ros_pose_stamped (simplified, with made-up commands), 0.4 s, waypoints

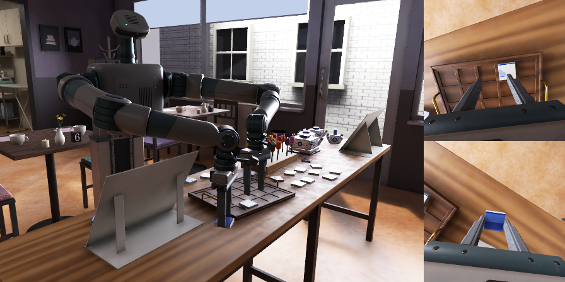R 706 18 806, 0 0 -100, 57 -82 0, 51. L 583 268 806, 0 0 -100, 7 -100 0, 68. Base. Camera 1429 -589 1276, -77 59 -23, 61 80 1
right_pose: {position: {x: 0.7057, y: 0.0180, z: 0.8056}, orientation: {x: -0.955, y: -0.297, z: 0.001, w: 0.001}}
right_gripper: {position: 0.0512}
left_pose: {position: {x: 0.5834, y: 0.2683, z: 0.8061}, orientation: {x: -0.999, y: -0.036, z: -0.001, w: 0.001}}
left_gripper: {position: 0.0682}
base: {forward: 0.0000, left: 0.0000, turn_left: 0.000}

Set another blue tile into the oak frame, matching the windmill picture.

right_pose: {position: {x: 0.6552, y: 0.0840, z: 0.8511}, orientation: {x: -0.890, y: -0.456, z: 0.001, w: -0.001}}
right_gripper: {position: 0.0420}
left_pose: {position: {x: 0.5393, y: 0.3987, z: 0.8157}, orientation: {x: -0.998, y: -0.065, z: -0.001, w: 0.001}}
